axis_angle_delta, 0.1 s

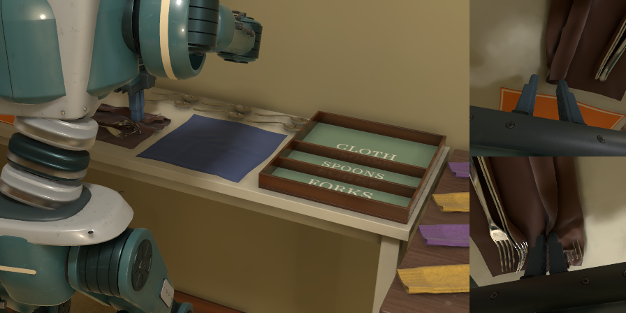R 470 5 26, 0 -1 -100, 97 -26 0, 6. L 543 158 43, 0 0 -100, -97 26 0, 27. Base. Camera -992 -493 719, 87 16 -46, 18 -98 1

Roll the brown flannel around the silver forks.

right position: 0.2 -0.2 0.9; rotation: 0.59 -0.61 -0.54 0.1; gripper: 0.9
left position: 0.0 0.0 2.0; rotation: 0.73 0.64 0.25 0.1; gripper: 2.9
base: 0.0 0.0 0.0
